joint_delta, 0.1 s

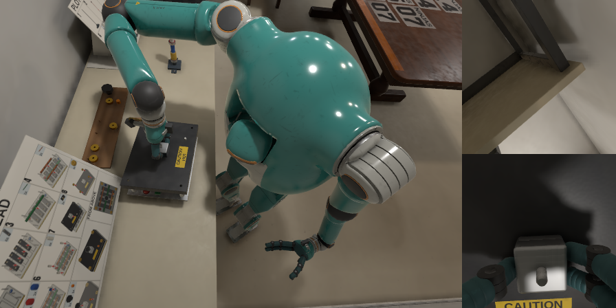R joints 72 64 -66 136 -102 88 33, 315 -169 880, 1 1 -100, -59 -81 -1, 34, tips 0 -24 145, 12 27 147, -12 27 146. L joints -12 4 36 26 -42 103 -107, 102 323 610, 97 -19 14, 7 81 58, 126, tips 0 75 145, 12 -74 147, -12 -74 147. Torso joints 468. Base. Camera 398 233 1544, -35 -36 -86, -84 53 12

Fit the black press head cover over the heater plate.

R500495496497496504502485t500527488i500476492m500478492 L501501500497500501499500
